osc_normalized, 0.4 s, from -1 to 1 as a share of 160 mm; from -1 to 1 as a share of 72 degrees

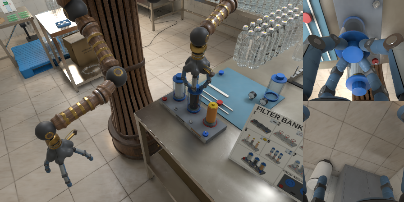R 625 -553 -7, 0 0 -100, 98 -17 0, 195, tips 0 -110 179, 109 0 179, 0 109 179, -109 0 179. L 643 192 216, 0 1 -100, 73 -68 -1, 37, tips 0 28 177, 29 0 178, 0 -28 178, -27 0 177. Base. Camera 1322 -325 924, -68 26 -69, 43 90 -8

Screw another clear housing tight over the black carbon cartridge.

[0.000, -0.002, -0.001, 0.000, 0.000, 0.000, -1.00, 0.000, 0.000, 0.000, 0.000, 0.000, 0.000, 0.000, 0.000, 0.000, 0.000, 0.000, 0.000, 0.003, 0.003, -0.002, -0.002, -0.002, -0.056, 0.78, 0.000, 0.000, 0.000, 0.000, 0.000, 0.000, 0.000, 0.000, 0.000, 0.000, 0.000, 0.000, 0.000, 0.000, 0.000]
